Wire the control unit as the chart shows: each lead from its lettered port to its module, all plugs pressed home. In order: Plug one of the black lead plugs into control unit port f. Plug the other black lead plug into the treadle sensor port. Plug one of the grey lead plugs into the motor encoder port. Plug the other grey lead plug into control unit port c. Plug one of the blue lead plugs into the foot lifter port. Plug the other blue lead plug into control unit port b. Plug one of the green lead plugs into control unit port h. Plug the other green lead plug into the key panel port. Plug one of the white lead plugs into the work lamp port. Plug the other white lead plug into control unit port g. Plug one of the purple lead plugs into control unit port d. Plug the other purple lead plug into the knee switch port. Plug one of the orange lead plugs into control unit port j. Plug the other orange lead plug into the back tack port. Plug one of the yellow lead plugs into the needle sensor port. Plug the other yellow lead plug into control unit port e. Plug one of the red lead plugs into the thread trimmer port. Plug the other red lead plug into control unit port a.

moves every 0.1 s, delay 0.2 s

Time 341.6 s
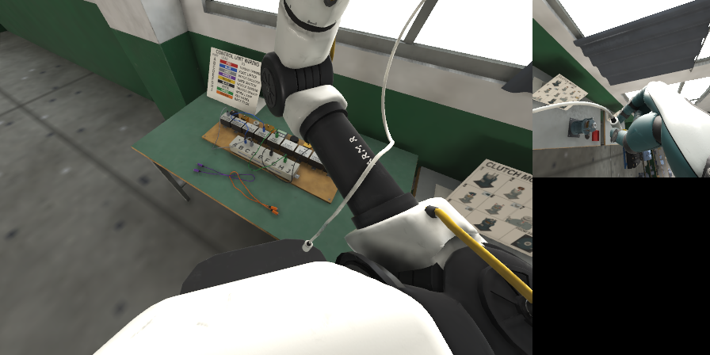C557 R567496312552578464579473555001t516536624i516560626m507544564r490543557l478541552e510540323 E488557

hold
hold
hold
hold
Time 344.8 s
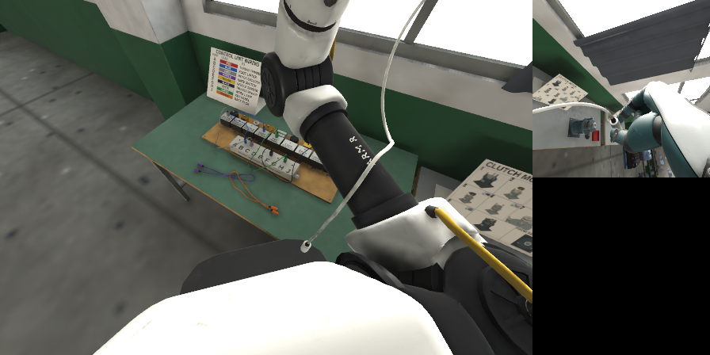C557 R567496312552578464579473555001t515536625i515560626m507544564r490543557l478541552e510540323 E488557

hold
hold
hold
hold
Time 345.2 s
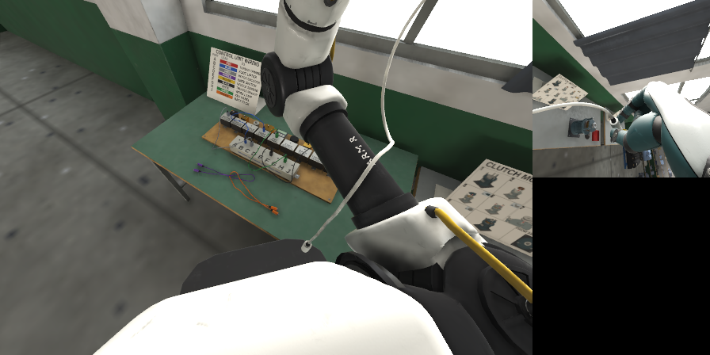C557 R567496312552578464579473555001t515536625i515560626m507544564r490543557l478541552e510540323 E488557

Rt499508497i501491497
hold
hold
hold
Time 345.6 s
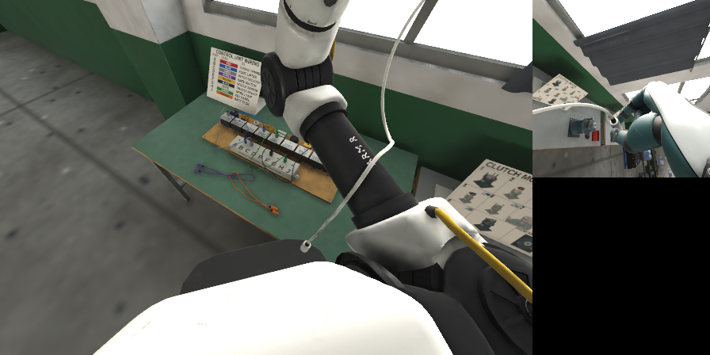C557 R567496312552578464579473555002t514535624i516559626m507544564r490543557l478541552e510540323 E488557

hold
hold
Rt502508498i501492498
hold
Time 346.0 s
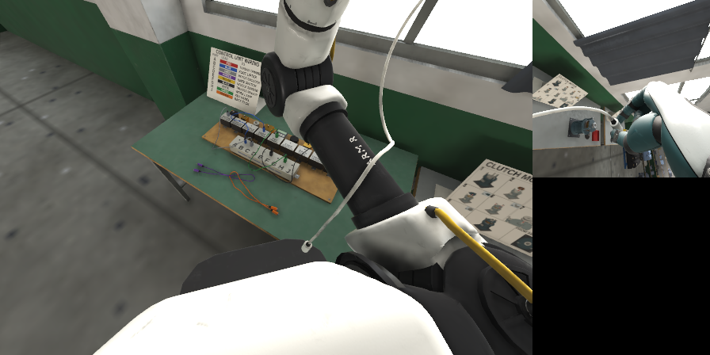C557 R567496312552578464579473555002t513535624i516559626m507544564r490543557l478541552e510540323 E488557

hold
hold
hold
hold
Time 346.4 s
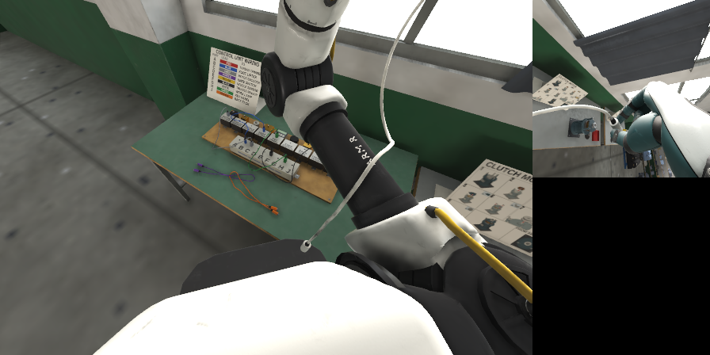C557 R567496312552578464579473555002t514535624i516559626m507544564r490543557l478541552e510540323 E488557

hold
hold
hold
hold
